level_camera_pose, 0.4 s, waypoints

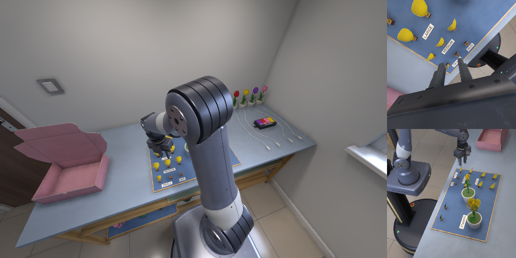R -148 571 380, 9 100 -2, 96 -9 -26, 31. Base. Camera 751, 0 70 71, 100 0 0
R463643345509600498596491474031 B500500500

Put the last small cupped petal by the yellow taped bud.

R453662334503600494598498520031
